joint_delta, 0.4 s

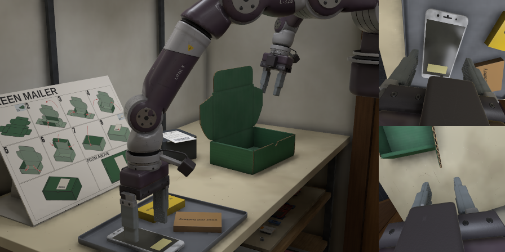R joints 7 44 30 67 26 40 -118, 548 -187 180, 8 27 -96, 100 -1 8, 44. L joints 56 81 0 65 0 34 -47, 339 604 42, 0 0 -100, 15 -99 0, 84. Torso joints 874. Base. Camera -278 1191 455, 63 -74 -24, -76 -65 0

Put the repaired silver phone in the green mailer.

R500500500500500500499500 L500545498458501498499500 B500500500
